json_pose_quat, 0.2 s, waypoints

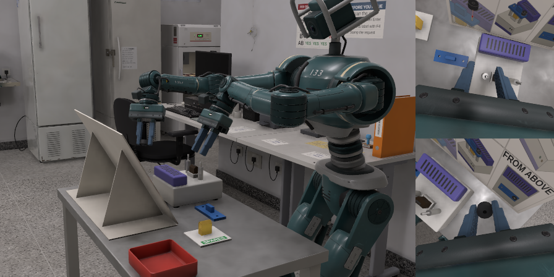R 641 -87 159, 16 40 -90, 93 -37 1, 26. L 496 74 164, 50 14 -86, 28 -96 1, 38. Base. Camera 820 1393 503, -25 -94 -22, -97 25 1
{"right": {"position": [0.641, -0.087, 0.159], "rotation": [0.122, -0.807, -0.548, -0.184], "gripper": 0.026}, "left": {"position": [0.496, 0.074, 0.164], "rotation": [0.034, -0.954, -0.135, -0.266], "gripper": 0.038}, "base": [0.000, 0.000, 0.000]}

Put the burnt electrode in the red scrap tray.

{"right": {"gripper": 0.018}, "left": {"position": [0.498, 0.037, 0.157], "rotation": [0.032, -0.953, -0.135, -0.269]}}
